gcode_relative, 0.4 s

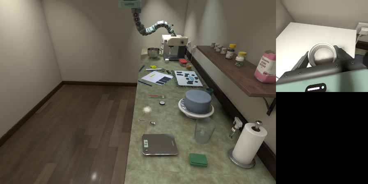R 750 235 1226, 62 35 -70, 50 -87 0, 89. Base. Camera 303 -2625 1727, -5 86 -50, 100 6 0

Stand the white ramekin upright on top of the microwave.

G91 G1 X-0.4 Y-0.4 Z-9.1 A0.0 B0.0 C0.0 S70.0
